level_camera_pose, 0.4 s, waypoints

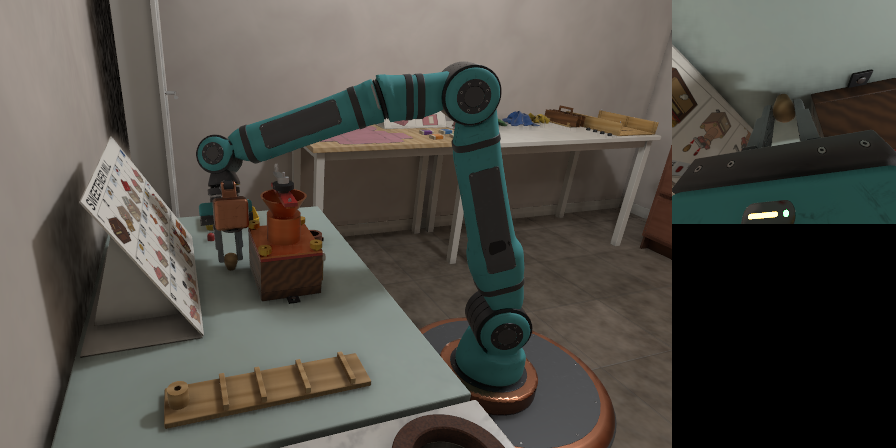R -215 476 913, 14 91 -39, 94 0 34, 29. Base. Camera 506, 2 39 92, 100 -4 0
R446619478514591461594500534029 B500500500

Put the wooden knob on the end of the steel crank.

R447606484513591461595500532021
